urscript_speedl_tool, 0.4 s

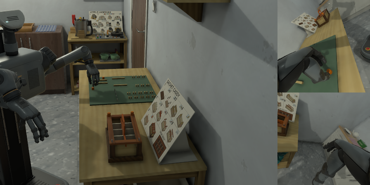R -386 606 996, 0 100 0, 87 0 -49, 96, tips 17 -13 122, 29 106 123, 6 107 125, -18 107 121. L -308 821 2008, 1 100 -1, -63 1 78, 32, tips 17 -23 124, 26 -71 125, 6 -71 124, -13 -40 67. Base. Camera 879, 1 40 92, 100 -2 0

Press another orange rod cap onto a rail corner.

speedl(in_tool([0.000, 0.000, 0.000, 0.00, 0.00, 0.00]), a=5) # right
rq_move(0) # right
set_thumb([0.000, 0.000, 0.000]) # right
set_index([0.000, 0.000, 0.000]) # right
set_middle([0.000, 0.000, 0.000]) # right
set_ring([0.000, 0.000, 0.000]) # right
speedl(in_tool([0.006, 0.006, 0.055, -0.06, -0.03, -0.02]), a=5) # left
rq_move(169) # left
set_thumb([0.000, 0.000, 0.000]) # left
set_index([0.000, 0.000, 0.000]) # left
set_middle([0.000, 0.000, 0.000]) # left
set_ring([0.000, 0.000, 0.000]) # left
set_base([0.000, 0.000, 0.000])
